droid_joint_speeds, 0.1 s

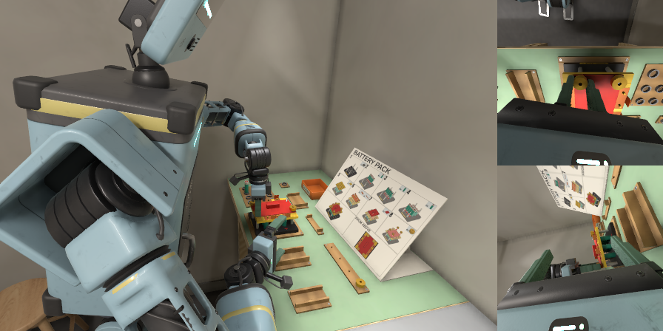R joints 50 32 -99 115 -68 -41 14, 328 62 129, 61 79 0, 1 -1 -100, 110. L joints 87 62 -106 136 -116 76 -107, 282 250 96, 1 0 -100, 10 100 0, 24. Torso joints 502. Base. Camera 182 -563 633, 7 91 -40, 100 -8 0

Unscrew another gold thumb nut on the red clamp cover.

[0.00, 0.00, 0.00, 0.01, 0.00, 0.00, -0.01, 0.00, -0.06, 0.00, 0.08, 0.01, -0.02, 0.04, 2.03, 0.87, -0.001, 0.000, 0.000, 0.00]
